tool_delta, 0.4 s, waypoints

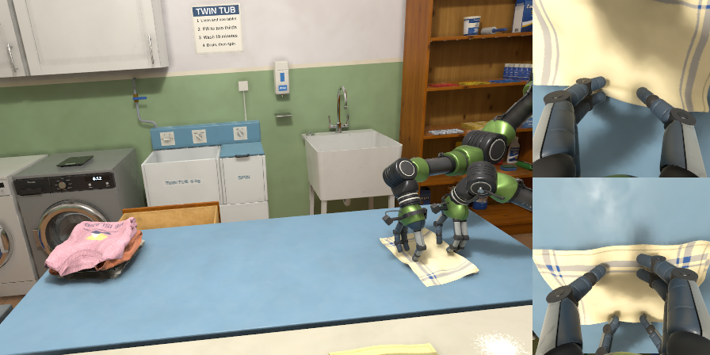R 391 579 1003, 1 100 2, -24 -2 97, 42, tips 0 -30 146, 12 29 147, -12 29 147. L 517 580 1040, -16 98 -8, -22 4 98, 42, tips 0 30 146, 12 -29 146, -12 -29 146. Base. Camera 1458, -2 31 95, 100 6 0

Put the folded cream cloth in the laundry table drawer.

R501499511500502501501t500500500i500500500m500500500 L499499510501501502501t500500499i500500500m500500500 B500500500
